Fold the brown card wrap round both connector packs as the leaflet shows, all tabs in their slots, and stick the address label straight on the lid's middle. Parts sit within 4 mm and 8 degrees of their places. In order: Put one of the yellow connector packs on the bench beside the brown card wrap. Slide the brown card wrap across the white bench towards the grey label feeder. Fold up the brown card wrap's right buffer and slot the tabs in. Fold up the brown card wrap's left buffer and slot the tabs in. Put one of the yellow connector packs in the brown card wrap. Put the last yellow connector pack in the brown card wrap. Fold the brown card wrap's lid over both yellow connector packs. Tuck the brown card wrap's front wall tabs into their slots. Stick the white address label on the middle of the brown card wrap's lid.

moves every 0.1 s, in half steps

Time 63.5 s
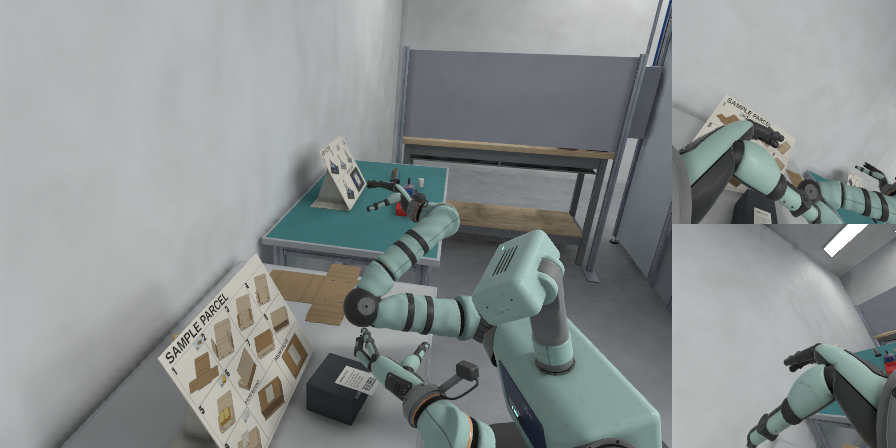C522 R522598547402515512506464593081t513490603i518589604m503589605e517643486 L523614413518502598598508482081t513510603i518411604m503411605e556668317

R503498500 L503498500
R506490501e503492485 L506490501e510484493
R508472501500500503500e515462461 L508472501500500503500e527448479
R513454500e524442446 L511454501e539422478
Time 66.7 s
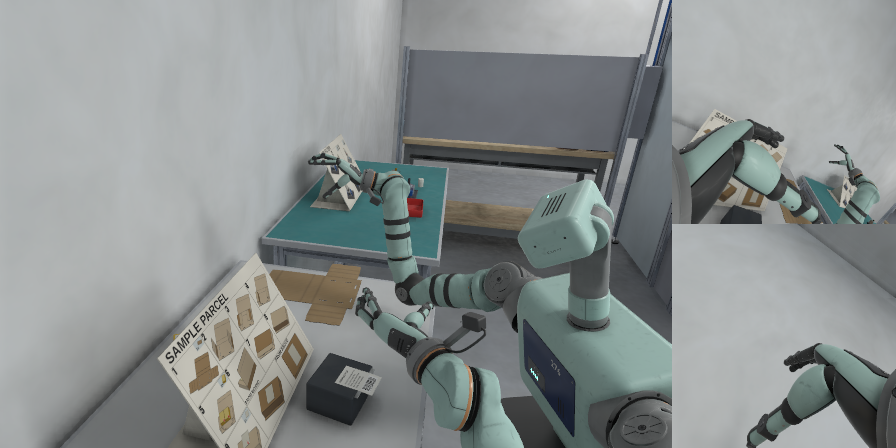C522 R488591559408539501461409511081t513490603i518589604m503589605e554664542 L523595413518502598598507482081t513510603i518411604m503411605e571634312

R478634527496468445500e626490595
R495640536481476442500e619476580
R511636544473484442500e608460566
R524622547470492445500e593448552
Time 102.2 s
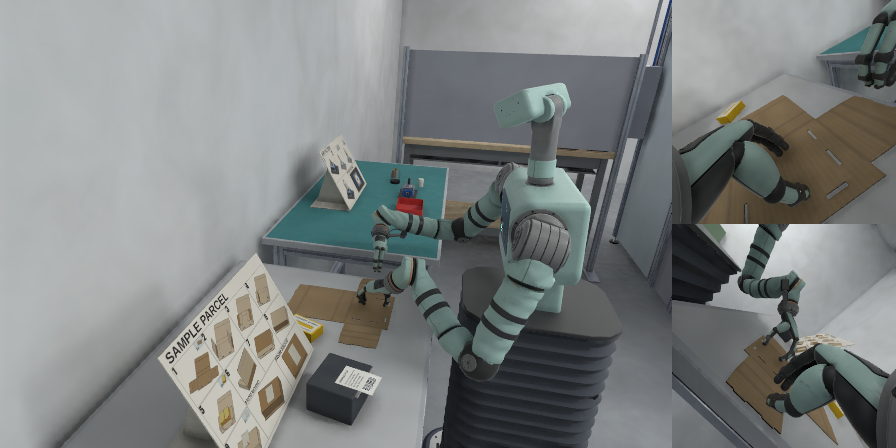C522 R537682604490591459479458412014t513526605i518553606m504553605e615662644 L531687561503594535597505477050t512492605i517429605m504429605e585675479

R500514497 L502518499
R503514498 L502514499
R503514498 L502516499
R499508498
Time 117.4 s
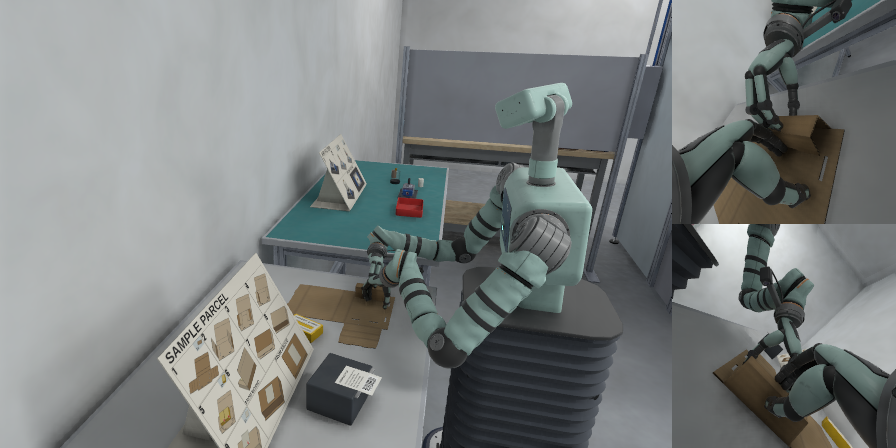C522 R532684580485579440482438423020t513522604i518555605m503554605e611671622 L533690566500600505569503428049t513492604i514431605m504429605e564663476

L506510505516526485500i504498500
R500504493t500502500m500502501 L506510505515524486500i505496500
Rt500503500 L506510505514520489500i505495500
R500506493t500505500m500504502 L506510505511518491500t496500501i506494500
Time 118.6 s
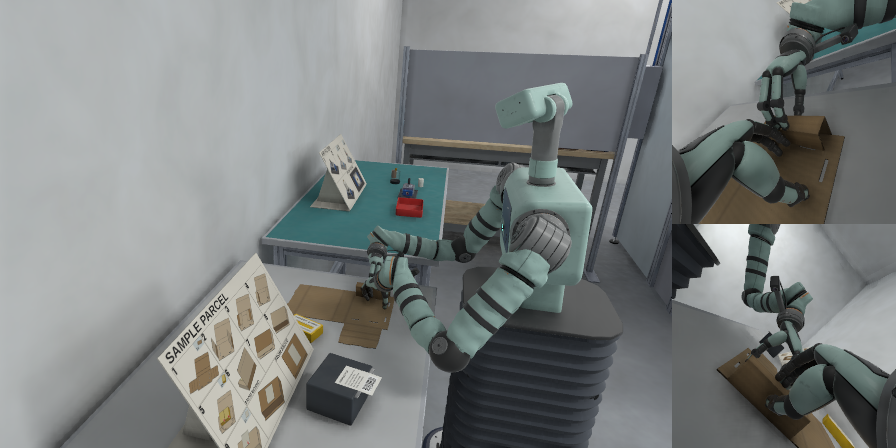C522 R532685581486580441481439423021t513524604i518557605m504558606e611671622 L533689565513597519569505428052t511491605i522425605m504429605e565663471

R501500494t499504499i500498500 L497510490504470502500i498499500
R502492499m500499500 L498510491502476503500t498501500i496505500
R502478503 L500510493502482503500i496506501
R503462508t500503500m499498499 L501510494502488503500
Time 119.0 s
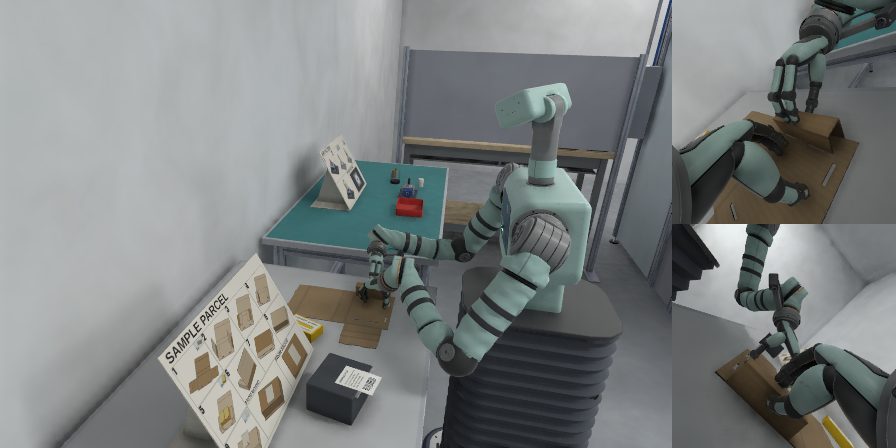C522 R532683581486580441482440422020t512525604i518555605m504558606e611671624 L532689564509597522581505442050t512491605i519427605m504429605e571667473

R503466508m499498499 L502512496501492502500t498502500i499503500
R502482503t500499500 L502512499501496502500
Rt500497500 L502510499t498503500
Rt500496500
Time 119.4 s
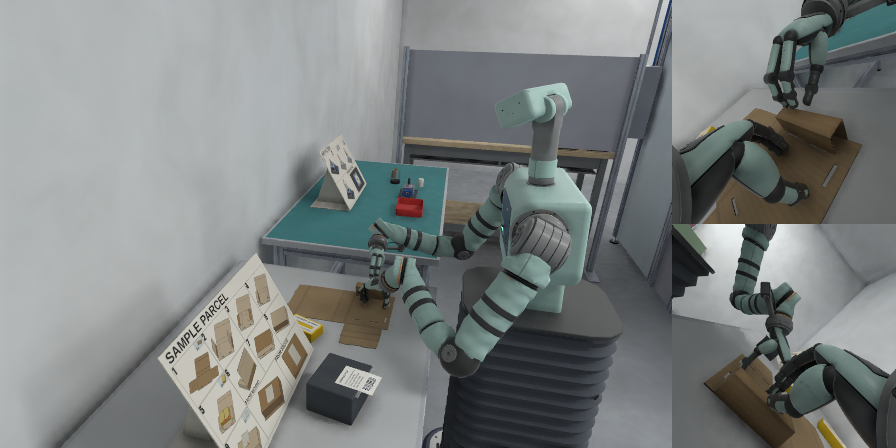C522 R532678582486580441482440422017t512526604i518555605m503556606e611670626 L532689564508597522583505445049t512490604i518430605m504429605e571668474

Lt498503500
Lt499504500
R501496502502500499500t501497500i500503500m500502500 L503508498
R502492506509500498500t501492500i500508500m500507500 L503494498
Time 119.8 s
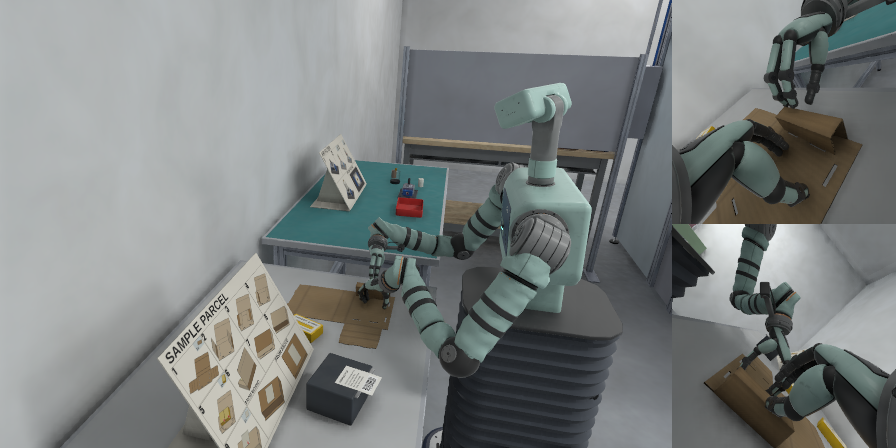C522 R532678583487581442481441422022t512522604i518556605m503557606e611670626 L532689564508597522583505445049t512491604i518430605m504429605e572668474

R503486510515502496500t500487500i500514500m500513500 L501476494501502504500t499499500i500503500m500503500e488492491
R506478511521506491500t500487500i500513500m500512500 L498464484502512506500t500491500i500509500m500508500e479482476
R508476507524510489500 L495464474504520505500t501488500i500512500m500512500
R504478492520518487500 L493470470504524505500t501488500i500512500m500512500
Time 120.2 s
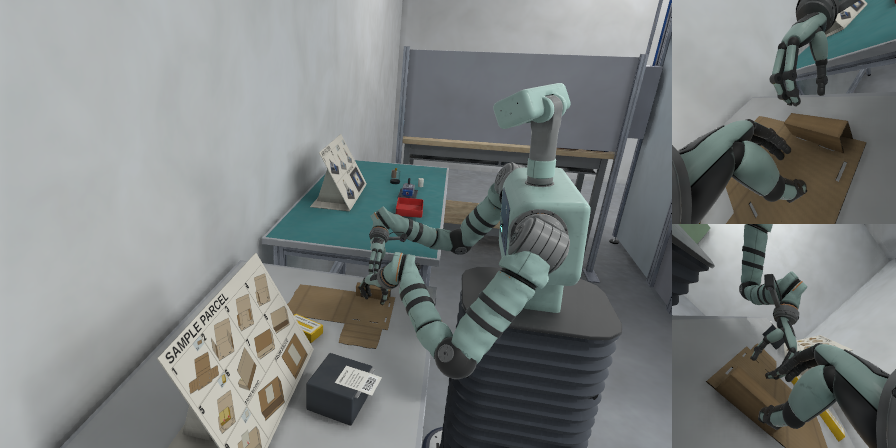C522 R533674585489590457473456415049t512509604i518570606m503570606e610668631 L530683560507597523577509437033t512484605i518439605m504438605e568665469

R500484477513528485500e504504492 L491478469502526506500t501491500i500504500m500505500
R498488471507532487500e507512480 L491482469502526506500t500497500i500504500m500505500
R497490467503532488500 L491484469504524505500t500497500
R498492464501532489500 L491484469504524505500t500495499i499505499m500503499
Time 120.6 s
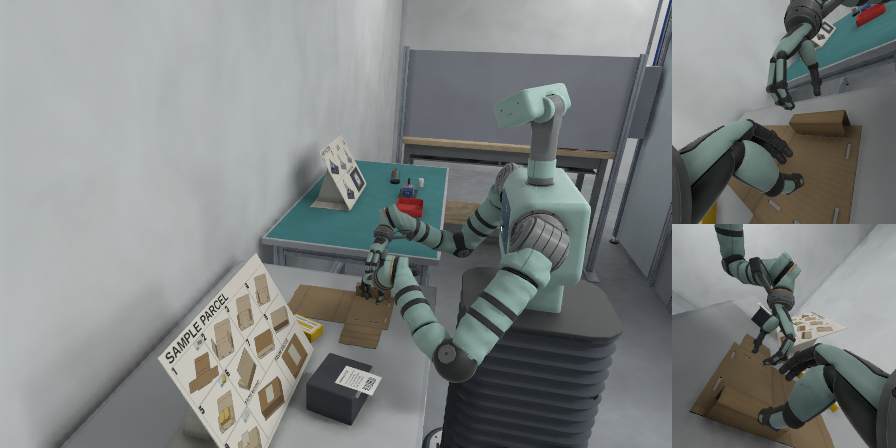C522 R532672579490593464448464422050t513508604i518571605m503570606e611669629 L528679553507597523563514424022t513479605i518444605m504444605e565659459

R498492464501532489500 L491484469502524506500t500499500i500501500m500501500
R499492466501534489500 L491486469502524506500t501494498i500503499m500502499
R499494466501534489500 L491488469502526506500t500501500i500498500m499500500
R499494466500534490500 L491488469504526505500
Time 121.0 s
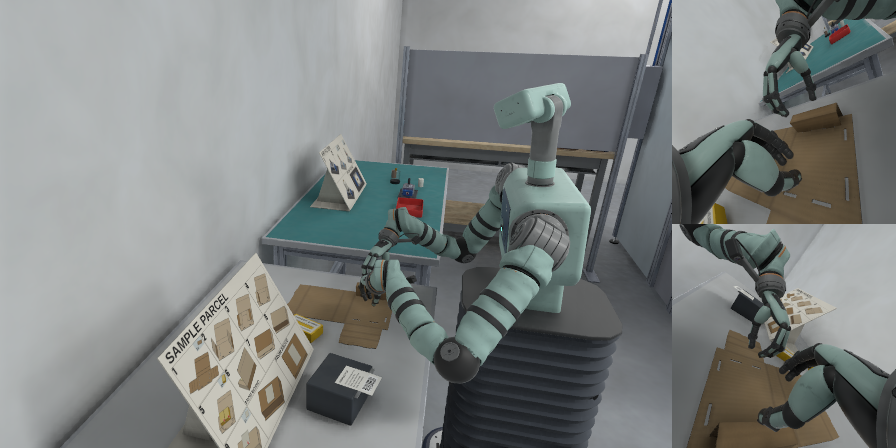C522 R531671571489594468427471438050t513508604i518571605m503570606e612672623 L526677546507597523546518413017t513475604i518446604m504445605e563652451

R498496468500532490500e497504482 L491488469504524505500t500501501i500500501m500502501
R498498471499532488500e493498498 L490490467504524505500t500498500i500501500m500501500
R498500474497534490500e492498496 L490492467504524505500t501486496i500508498m500504498
R499502476497534490500e494500492 L489496466503524508500t500499500i500501500m500501500
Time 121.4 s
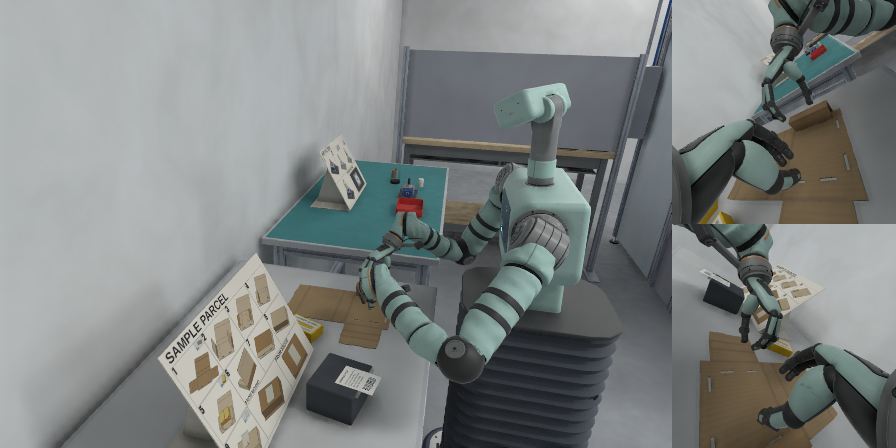C522 R531672566490595470413476456050t513508604i518571605m503570606e611672620 L524675540507597525531521407013t513473604i518447605m503447605e563646444

R500504477497532490500e493500488 L490498464503524508500t501492498i500505499m500503499
R500506480496532491500e493500488 L491502462505524506500t499505502i500498501m500499501
R499508483496534491500e493500488 L490506460505524506500t500498500i500502500m500501500
R499510486496534491500e495500486 L487508460505524506500t499505502i500498501m500499501
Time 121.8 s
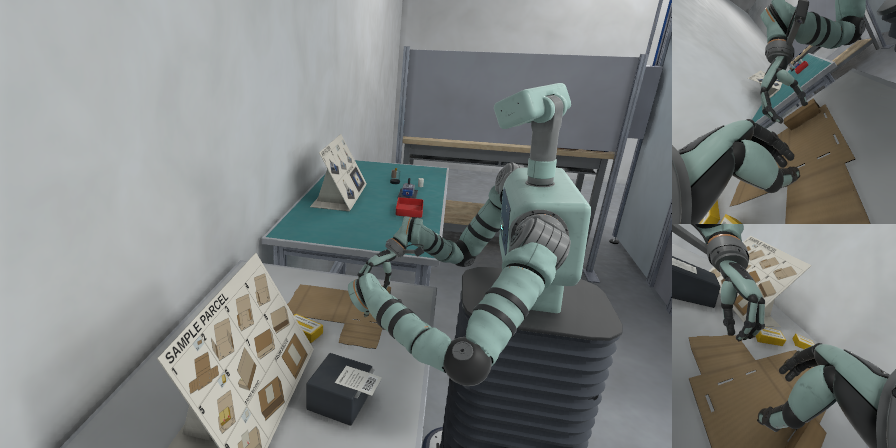C522 R530674560489595470403484483050t513508604i518571605m503570606e609672617 L521676530507596527510527404009t513470603i518449605m503448605e564644441

R500510487494534492500e493500485 L488510459508524507500
R500514487493534490500e493502485 L488510459508524507500t500504501
R500516487494532489500e494500482 L488510459506524508500
R500520487496532491500e494500482 L488510459506524508500i500499500
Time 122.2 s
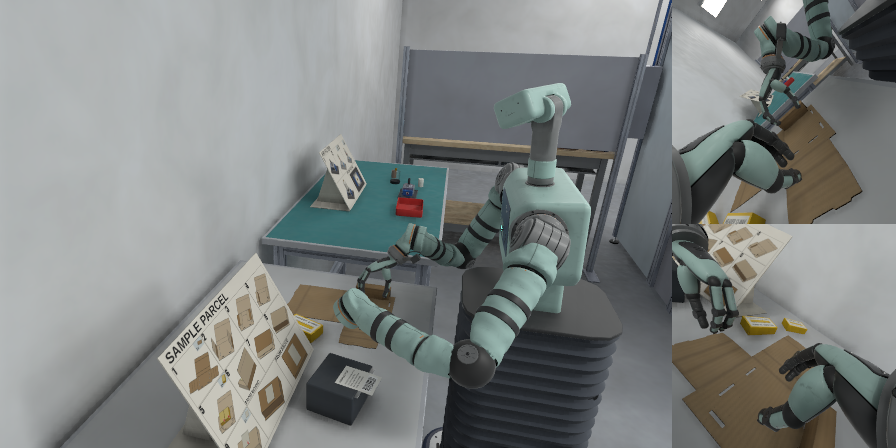C522 R529678557488594468401491509050t513508604i518571605m503570606e608672613 L518679521507595532491532406014t513474605i518448605m503448605e566645439

R500524487494532492500e495500486 L488508461505522506500
R502532493496522495500e494498505 L491506469504518505500
R502534499499510498500e493494520 L494504479502512503500
R501522502e493494518 L498500491501506502500
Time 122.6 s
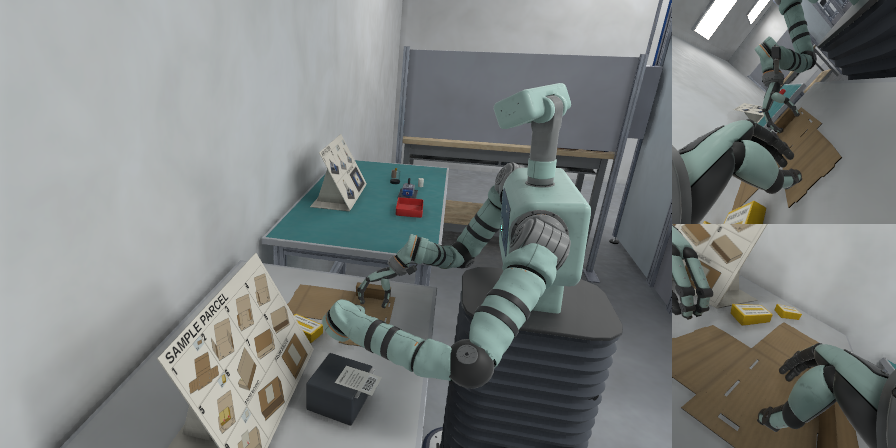C522 R529684556487594468403494523050t513508604i518571605m503570606e607672614 L516681515508594534479535409014t513474605i518447605m503448605e566645440

hold
hold
L503498500
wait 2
L502498503
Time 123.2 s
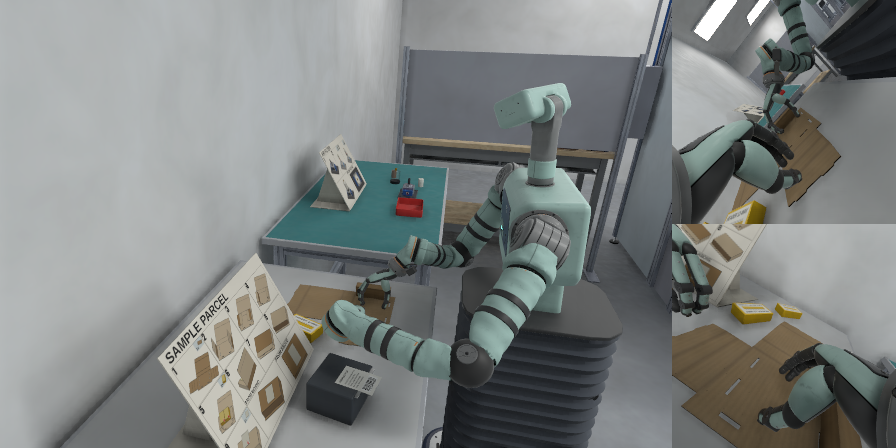C522 R529685556487594468403494523050t513508604i518571605m503570606e607672615 L516681514508594534479535409014t513474605i518447605m503448605e565645440

R505498504 L504498505498500501500
hold
hold
hold
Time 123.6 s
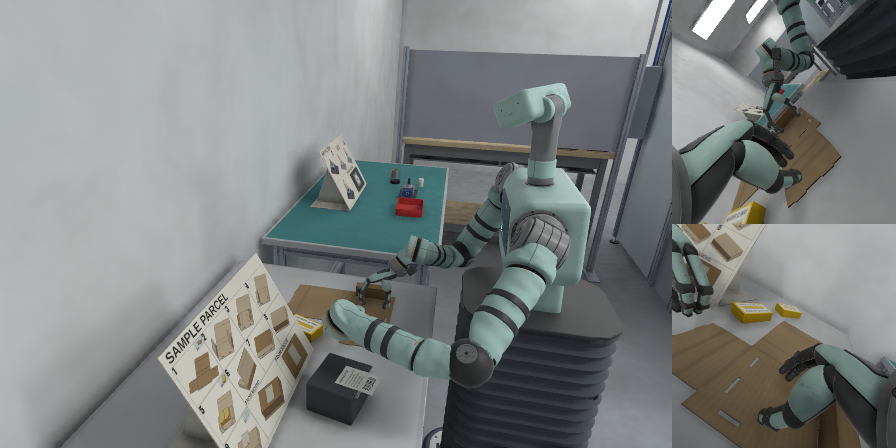C522 R530685556487594468403494523050t513508604i518571605m503570606e607672615 L516681515507594534478534409014t513474605i518447605m503448605e565645440

R503506500499500498500e496496508 L501502502
R503516500e494494515 L501506502
R504520502e497496512 L504510502
R504518502 L504514502
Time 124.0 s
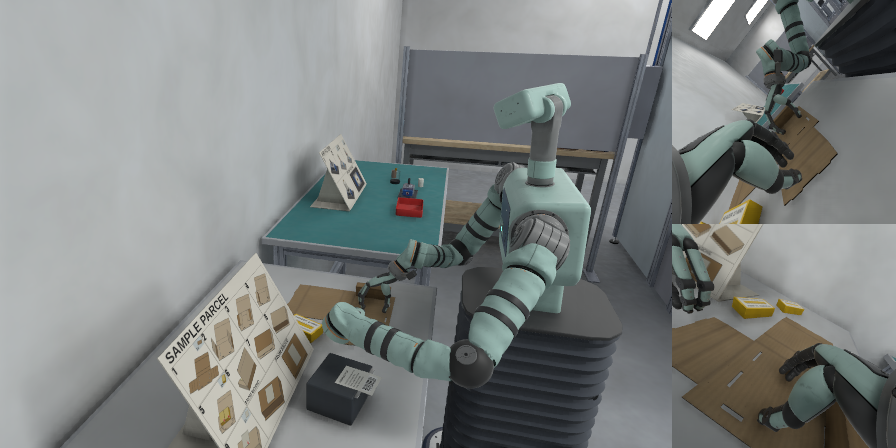C522 R530689556488594468403495523050t513508604i518571605m503570605e607671617 L516683515507594534478534409014t513474605i518447605m503448605e566646440

R503514500 L504514502499500498500
R503516500 L504514502
L501516502
L500518503
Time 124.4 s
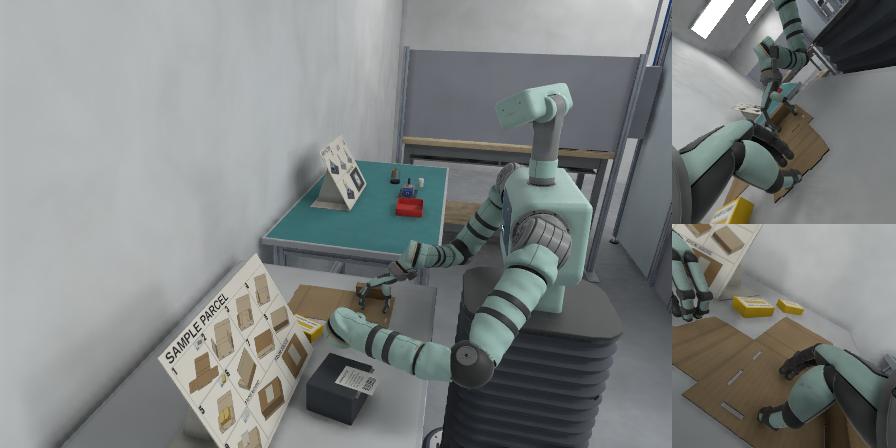C522 R530689556487594467403495523050t514509604i518571605m504571605e607671618 L517687515508594533479534409014t513474605i518447605m503448605e566647442

Rm499500501 L500514503
R502516499 L501510504
L502504509
Rt498500501 L504502515
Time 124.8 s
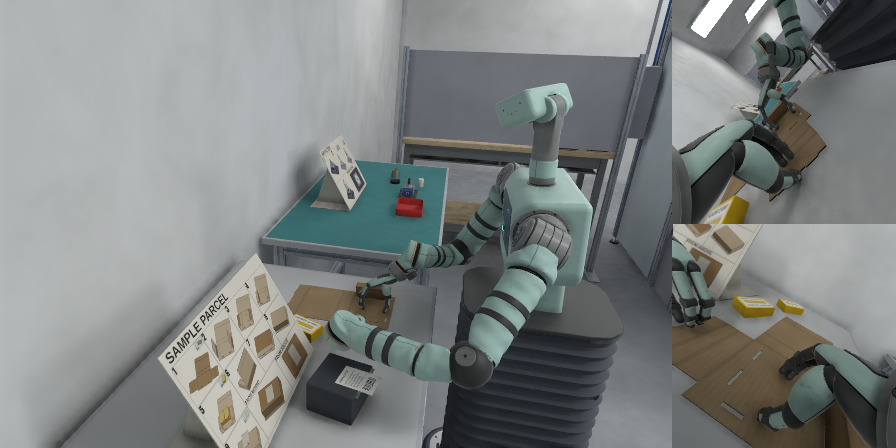C522 R530689556487594467403495523050t514508604i518571605m504571605e607671618 L517689516508594533479534408014t513474604i518447605m503448605e566648443

L505502516
Rt498499501 L504500515
L503496510
L502492509
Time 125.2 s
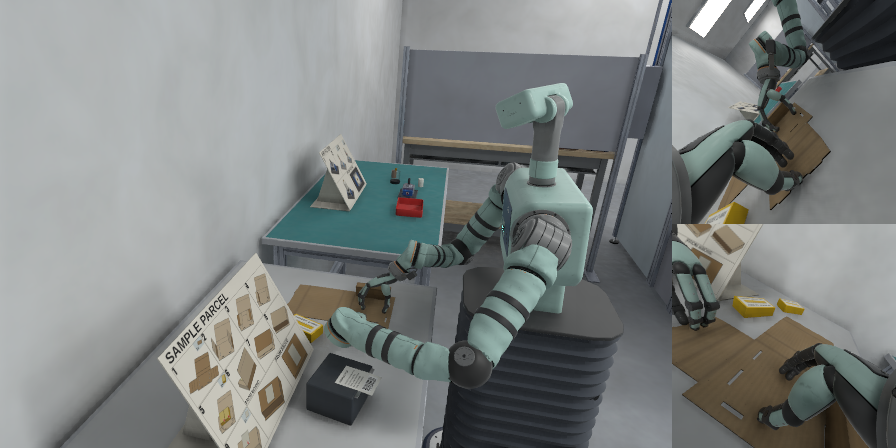C522 R530689556488594467403495523050t513509605i518571605m504571605e607671618 L517689518508594533479534408017t512477605i518447605m503448605e566649444

Rt498498500m499500501 L500486507
L500482507t500496499
Rm498500502 L502480509t500495499
Rt497498500 L503480510t500493499
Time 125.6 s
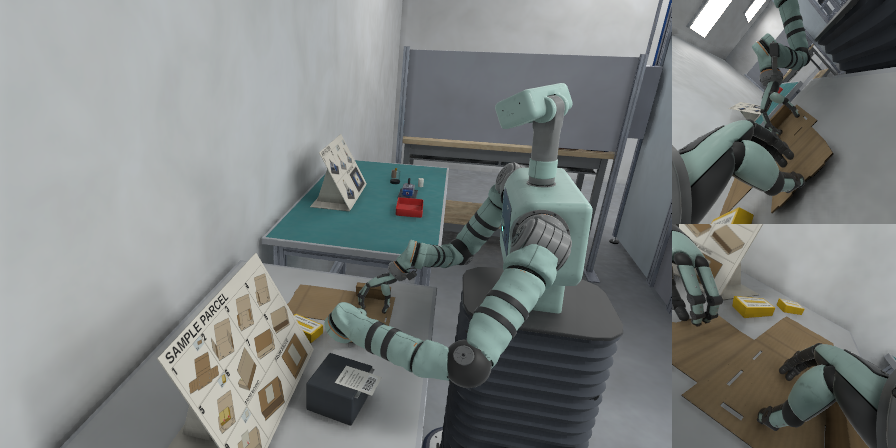C522 R530689556488594467403495523050t513508605i518571605m504570605e607671618 L517686519508594533479534408019t513479605i518447605m503448605e565648443

L503480513t500492498
L503482513t500490498
L504486515t500488497
L503488518t500487497
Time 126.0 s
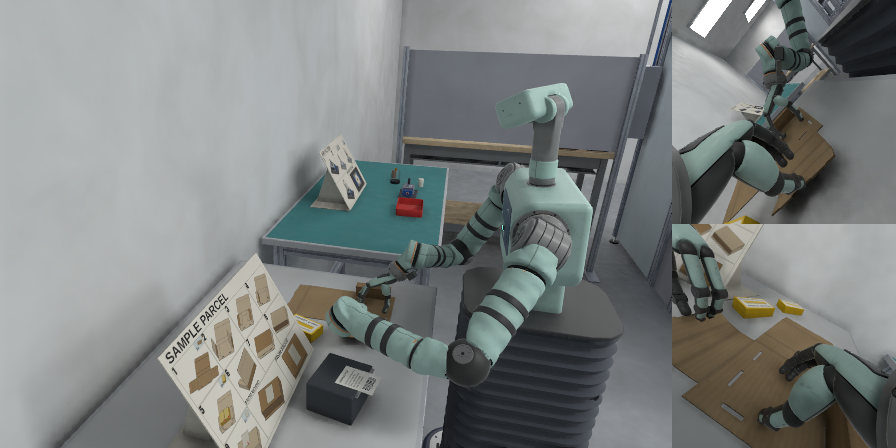C522 R530689556487594468403495523050t512508605i518571605m503570605e607671618 L518683520508594533479534408021t512481606i518447605m503448605e564647443

L503490518t500485497
Rm500501501 L502490516t500487497i500497500m500497500
L502490509t500489497
Rt498498500 L500486497t500502500m500497500
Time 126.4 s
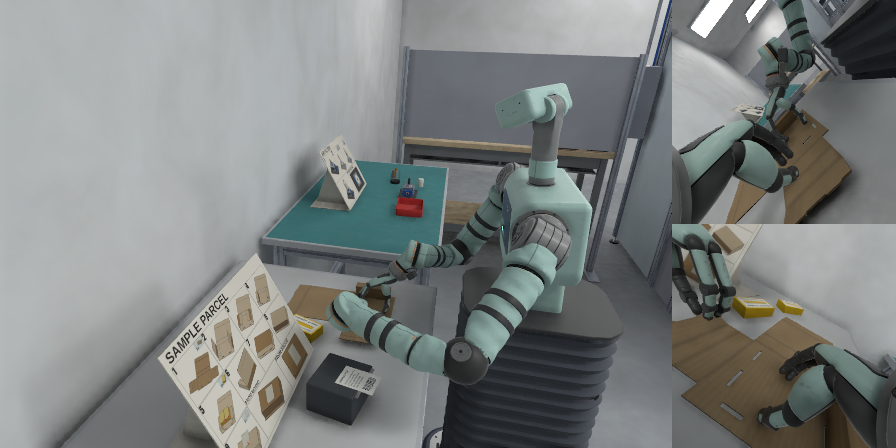C522 R530689556487594467403495523050t513508605i518571605m504570605e607671618 L518681523508594533479534408011t513469603i518445605m503446605e564646443

L495490481t500507501
L492496466t500508502
L491508462503500500500
L492520466504500499500
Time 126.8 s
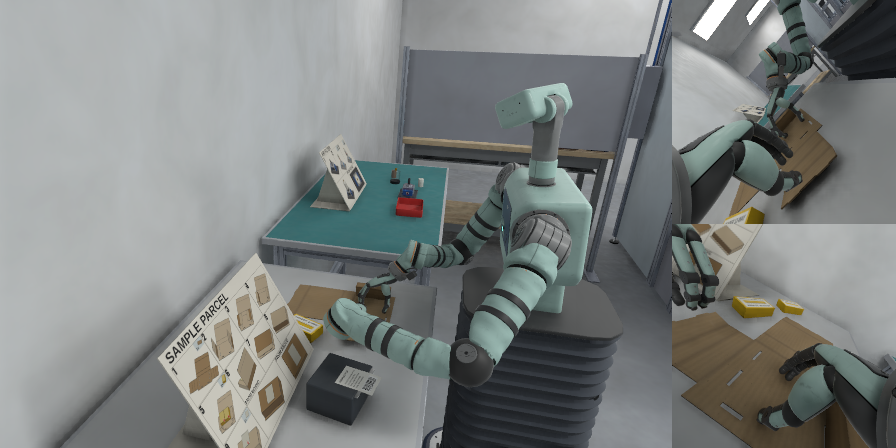C522 R530689556487594467403495523050t513508605i518571605m504570605e607671618 L517681516508594534478535409019t512476604i518444605m503444605e565645441

L495528481504500499500
Rm498502502 L499534496503500498500
L502528509502500499500
Rt497498500 L505516519
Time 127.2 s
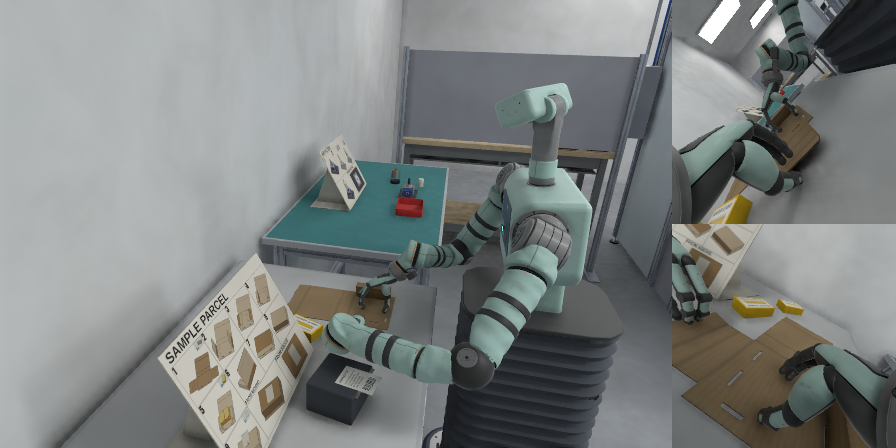C522 R530689556487594467403495523050t513508605i518571605m503570605e607671618 L516688515509593537479538410020t512477605i518444605m503444605e567649443

Rt497498499 L505504524
Rm499502501 L505498524
L505496519
L504492515t500499500i500502500m500503500
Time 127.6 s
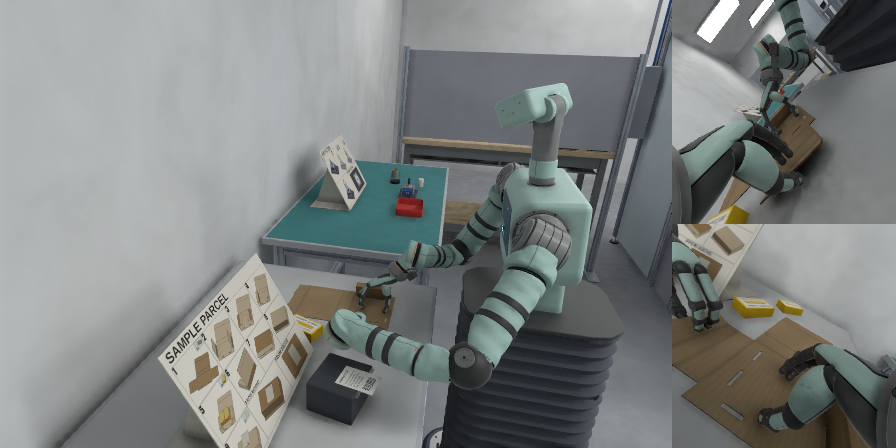C522 R530689556487594468403494523050t513508604i518571605m503570605e607671618 L517688519509593537479538410020t512477605i518444605m503444605e566650444

L503490513496500501500i500504500m500505500
Rm499502502 L502490509491500502500i500504500m500505500
Rt497499501 L501490504490500503500i500504500m500505500
Rm499503502 L501490504490500503500i500505500m500505500
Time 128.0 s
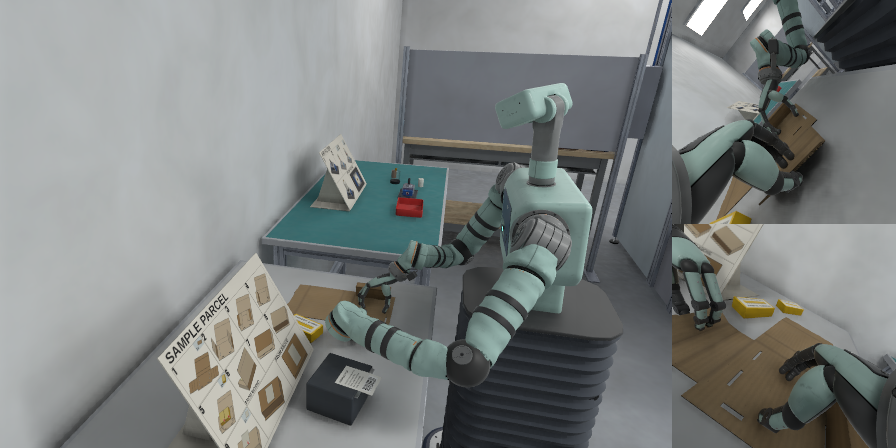C522 R530689556487594468403494523050t513508604i518571605m503570605e607671618 L518687520507595531478531408015t512477605i518449605m503450605e565648444

L502490506490500503500m500505500
L501490504491500502500i500505500m500505500
L501492504493500500500i500505500m500505500
L500494503494500502500i500505500m500504500
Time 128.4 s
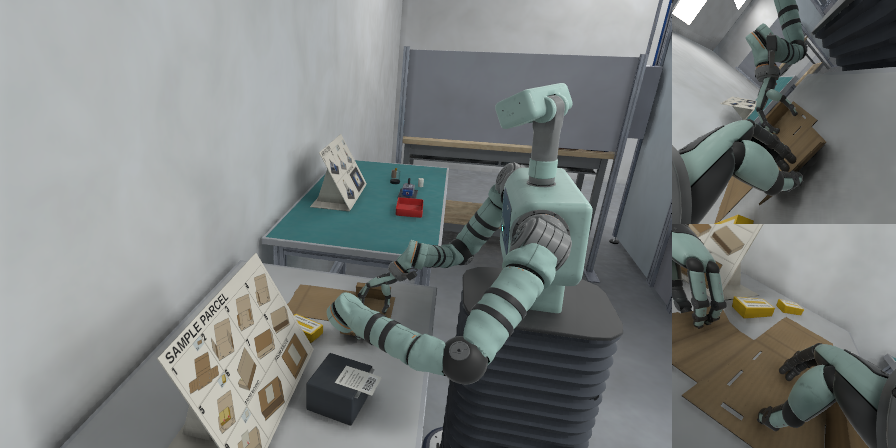C522 R530689556487594467403495523050t513508605i518571605m503571605e607671618 L518686521506597525478525406009t512477605i518454606m503456606e563646444

Rt496498500 Lt500497500i500503500m500501500
L501496502t501488497i499505497m500502498
Lt503475491i499512493m501506496
Lt505466482i498518488m501510493
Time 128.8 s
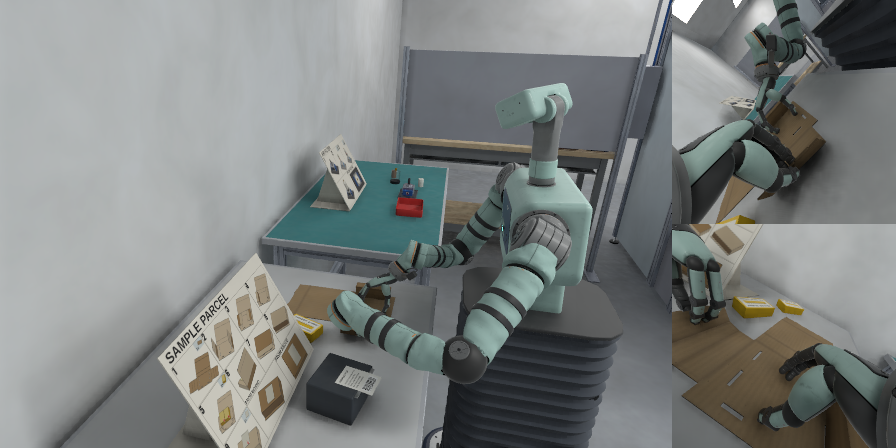C522 R530689556487594467403495523050t513508605i518571605m503570605e607671618 L518685521505597524478525406000t513470603i518460603m504459604e563646444

Lt505468482i498518489m501510494
Li497518489m501511494
hold
hold
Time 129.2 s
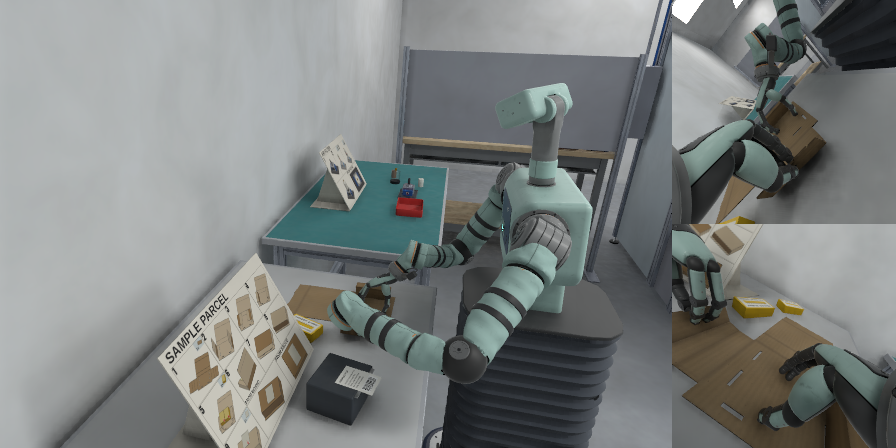C522 R530689556487594467403495523050t513508605i518571605m503571605e607671618 L518685521505597524478525406000t513469603i517460603m502459604e563646444

hold
Rt496497500
hold
L499500506491500502500
L501500512482500503500
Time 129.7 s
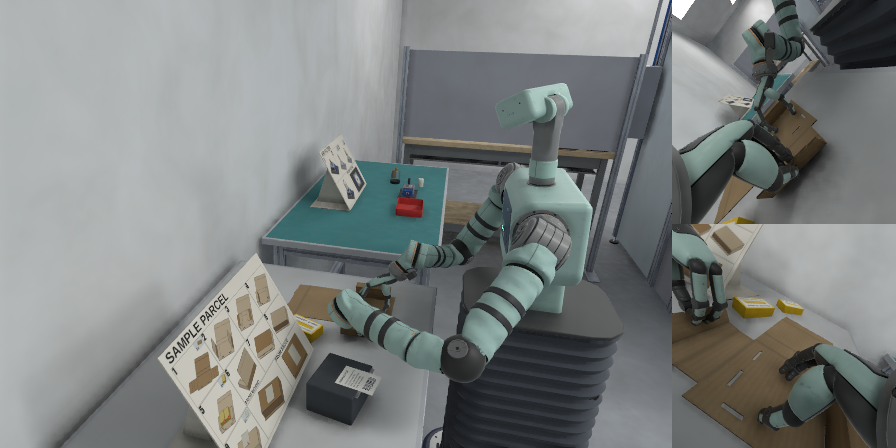C522 R530689556487594467403495523050t513508605i518571605m503571605e607671618 L518685522505598520477520405000t513469603i517460603m502459604e562645444

L502500516478500504500
L503502518476500505500
L503502518473500508500
L503502518468500507500
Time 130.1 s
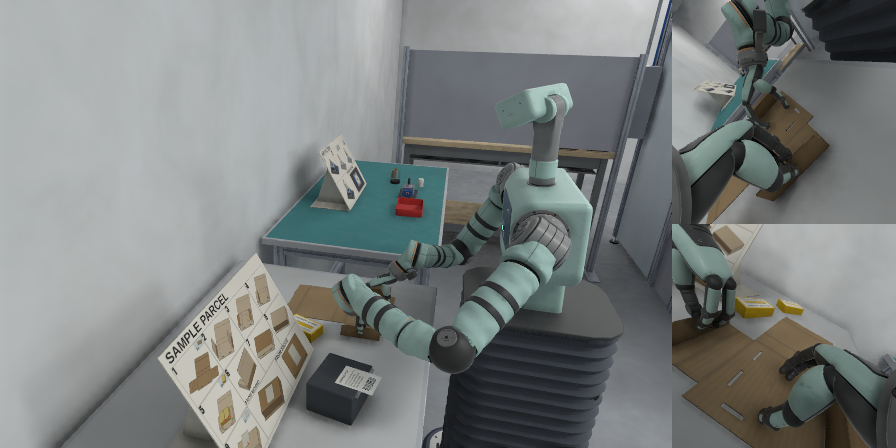C522 R530689556487594467403495523050t513508605i518571605m503571605e607671617 L519686524501600504477504403000t513468603i517460603m502459604e557642446

Rm499503502 L505502516465500507500
L505500516464500510500
L504502515464500510500i498519488m502511492
R503518500t496497499 L503502513464500510500
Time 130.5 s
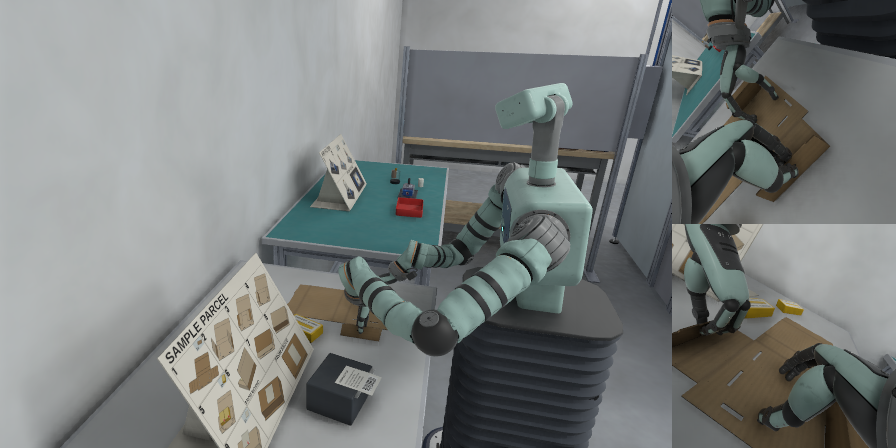C522 R530689556487594467403495523050t513508605i518571605m503570605e607671617 L519687526495597477477476406000t513468603i517460603m503459604e550637452

Rm499504501 L503502513464500510500
L503502513466500508500
L503500510468500507500
L503498510470500507500
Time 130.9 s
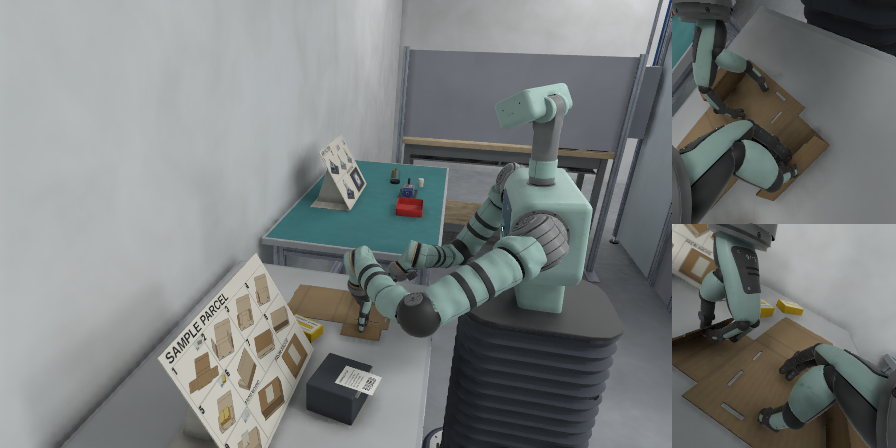C522 R530689556487594467403494523050t513508604i518571605m503571605e607671618 L519687527488586450480449416000t513468603i518460603m504459604e543632461

L503492513475500507500
Rt496497500m499504502 L505486516476500505500
L506482521478500504500t504471484m501512493
L507482525481500505500
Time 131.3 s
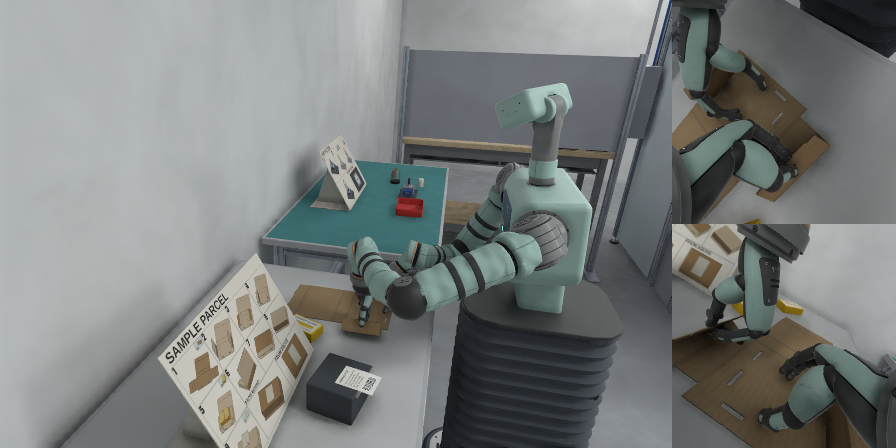C522 R530689556487594468403494523050t513508604i518571605m503571605e607671618 L520685529485576436483434427000t513468603i518460603m503459604e539628471

L507486530485500504500
Rt496497501 L507490530490500503500
L507492525494500502500
L505494519
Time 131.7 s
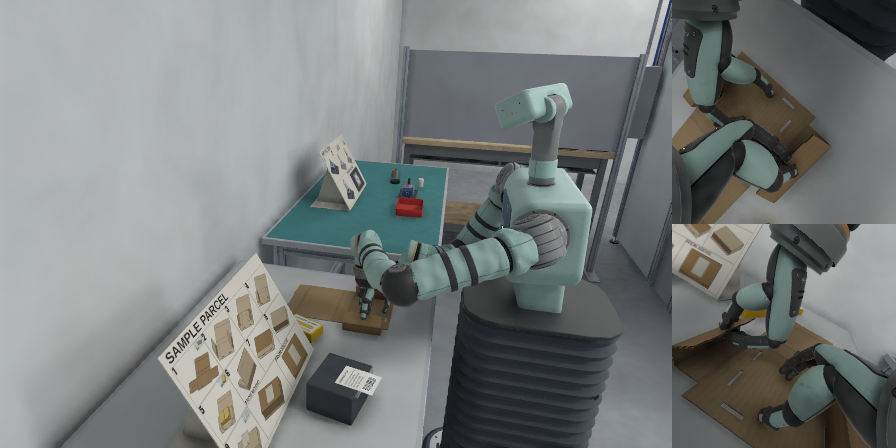C522 R530689556487594467403495523050t513509605i518571605m504571605e607671618 L521683534484571431484429431000t513468603i518459603m503459604e536625479

L503488513
L501478504
Rt498499500i500499500m500501501 L500472503506500498500
Rt500504500i500496500m500498500 L501470504510500497500i498520487m502513491
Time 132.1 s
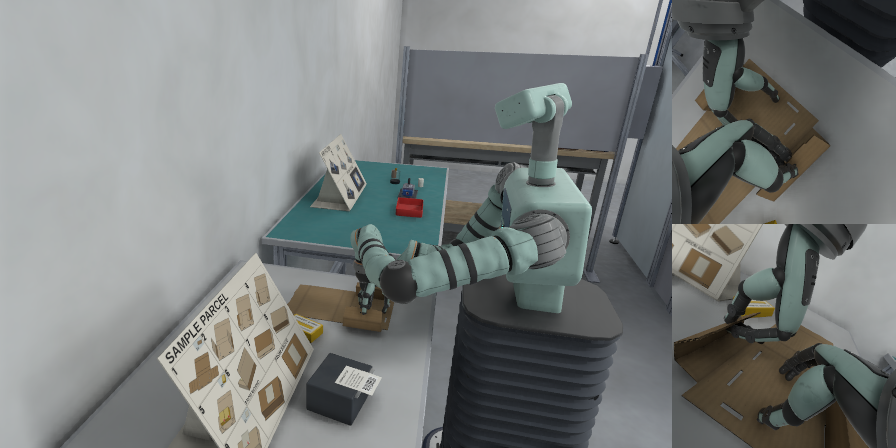C522 R530689556487594467403495523049t513509605i518570605m504571605e607671618 L521679536484573433483431429000t513468603i518459604m503459605e535623479

Rt500509499i500493500m500496500 L502474509515500496500
L501478512519500495500
Rt499507499i500498500m499497500 L501484512519500495500
Rt499505500i500502500m499498500 L502488509515500496500t503475488i498518490m502511493
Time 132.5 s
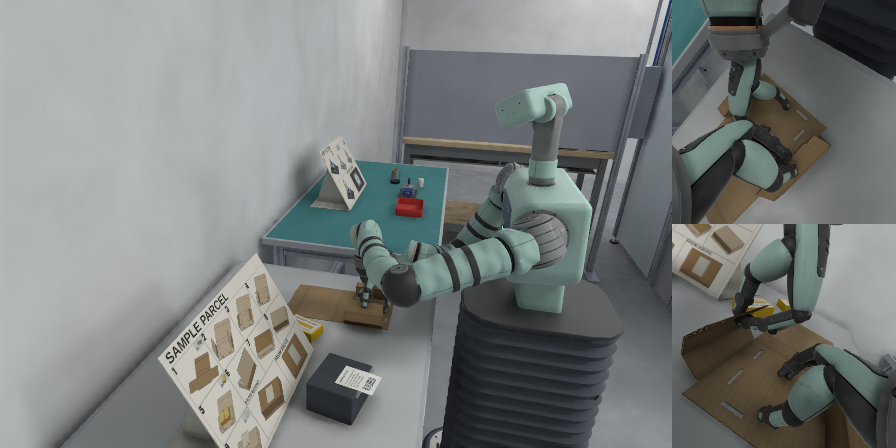C522 R530689556488594467403495523046t514509604i518565606m504571605e607671618 L522676538486581444481442421000t513468603i517459604m503459604e536623475

Rt499504500i500503500 L502492506508500497500t501489496i499508496m501505497
Rt499503500i500503500 L500494503503500498500t500501500i500499500m500499500
Rt499502500m499498501
Rt499501500i500502500m499499501 L501494502t500501500i501498500m500498500
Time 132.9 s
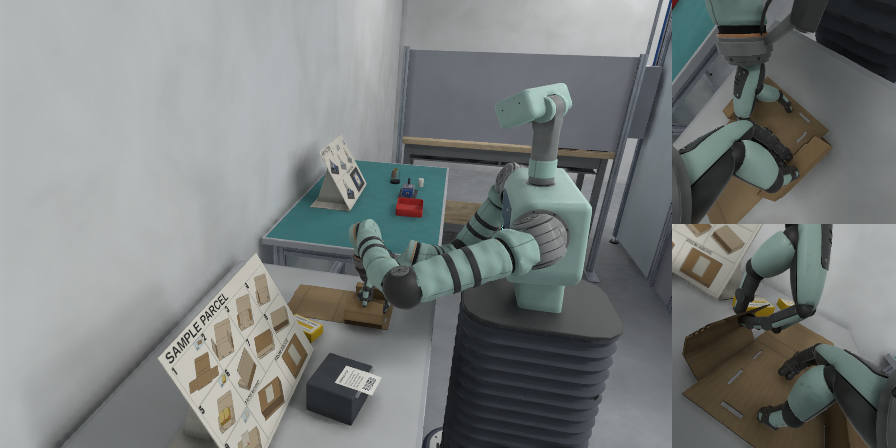C522 R530689556488594467403495523048t514509604i518568606m504571604e607671618 L522675539487583446481444419000t513470603i517457604m503457605e536624474

L501490502504500499500t500501500i500498500m500498500e502506496
L500484503510500497500t500504500i500495500m500495500
Ri500501500 L500476500519500495500t500509501i500490501m500489500
Rt499501500 L500468497530500493500t500507501i500490501
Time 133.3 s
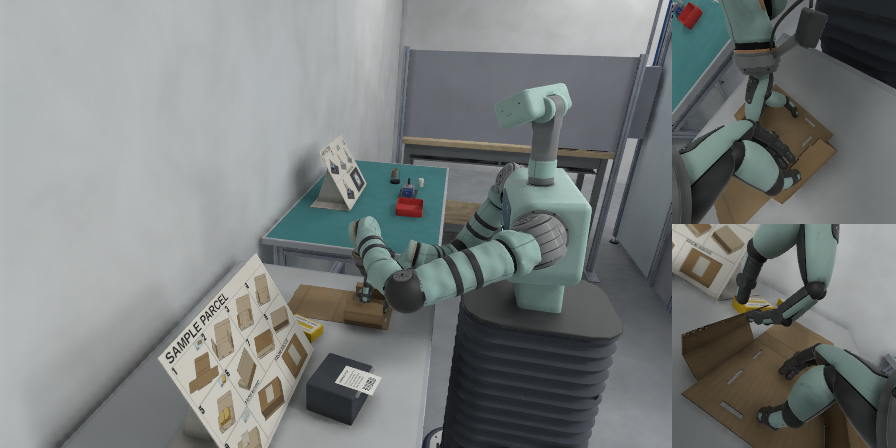C522 R530689556488594467403495523049t514509604i518569606m505571604e607671618 L522672539489587453480452415009t512473603i518453604m503452605e537624471

L496470485536500490500t500503501m500492500
L494480472537498492500
L491490459537498492500i500498500
L489496453536500490500
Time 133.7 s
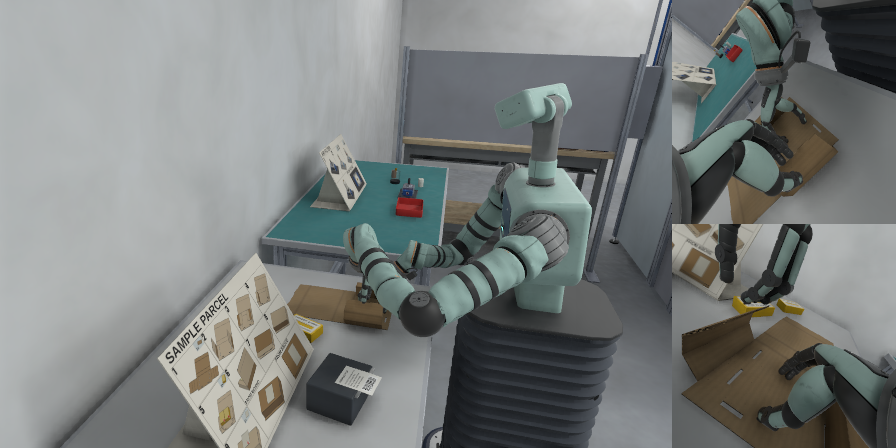C522 R530689556488594467403495523049t514509604i518569606m505571604e607671618 L521667534495598482478481404019t513477604i518445605m503444605e544629456

L490502450536502490500m501500500
L490510450536500490500
L490526450536500490500e557546456
Rt499500501 L490542454536500490500
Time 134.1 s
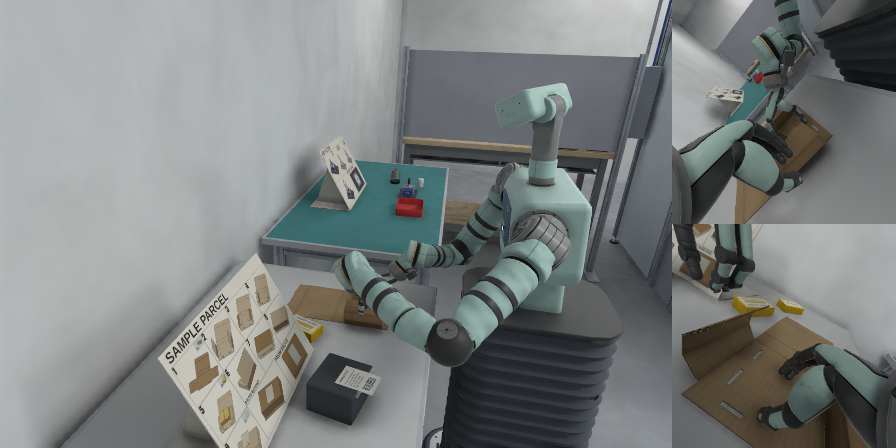C522 R530689556488594467403495523049t514508604i518569606m505571604e607671618 L519671524502600510477510403020t513477604i518444605m504444605e555636444

L492546463530500493500
L493542475521500494500
L496526488512500496500
hold
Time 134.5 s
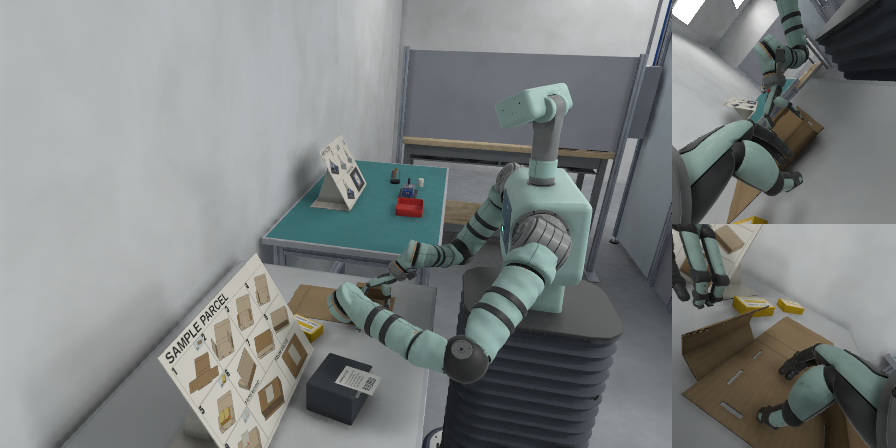C522 R530689556488594467403495523049t514509605i518569606m504571605e607671618 L518679519506597524478525406020t513477604i518444605m504444605e563644442

L500500500
hold
hold
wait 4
L501516512506500498500
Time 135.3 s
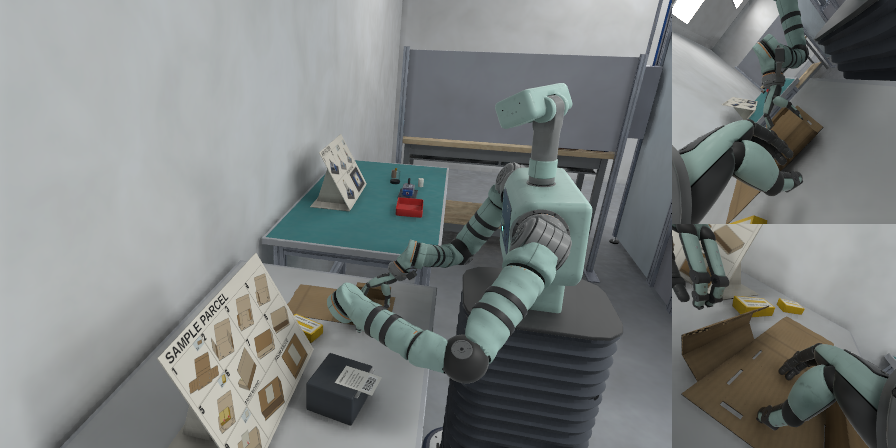C522 R530689556488594467403495523049t514509605i518569606m504571605e607671618 L518679519506597524478524406020t513477604i518444605m504444605e563644442

L505534524510500497500
L506540528513500497500
L508538527515500496500
L505522519522500496500
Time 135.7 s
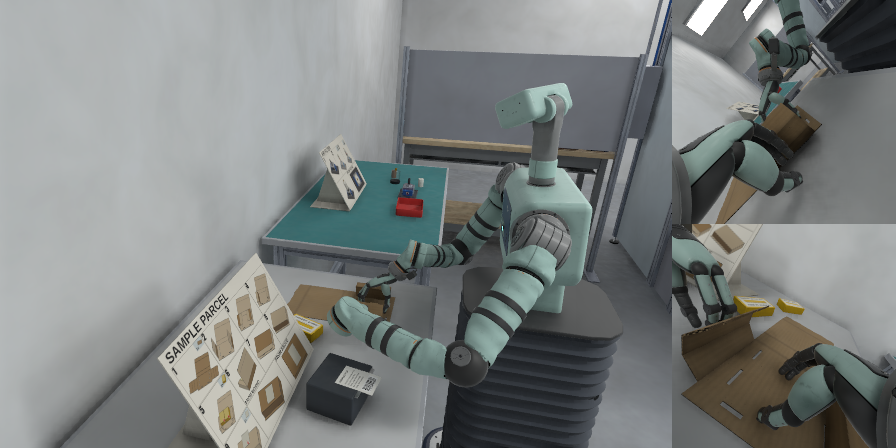C522 R530689556488594467403495523049t514509605i518569606m504571605e607671618 L519686524508595532478533408020t513477604i518444605m504444605e565651447

L503504513526498495500
L503496510519500495500
L503490513513500497500m499495502
L504490515510500497500m499494502
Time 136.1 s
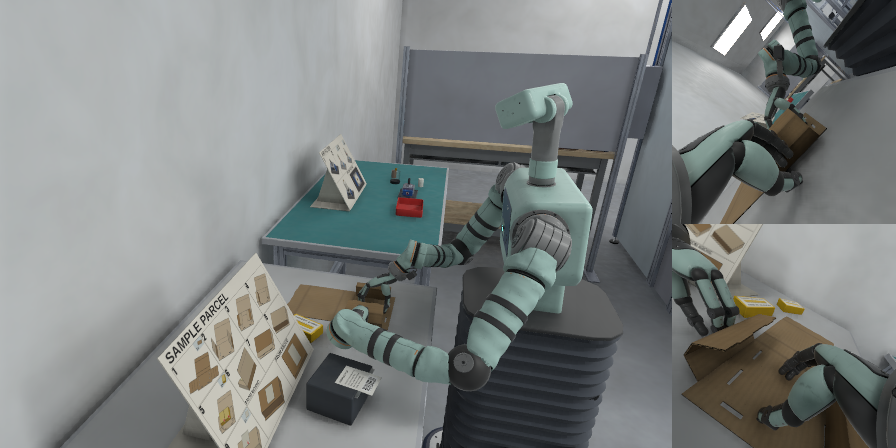C522 R530689556488594467403495523049t514509605i518569606m504571605e607671618 L519687527511588547480548415018t513477604i518444605m504448604e568655450

L505490516508500497500
L504492515510500497500m500494502
L504492515516500498500i500499501m500494502
L503488518518500497500
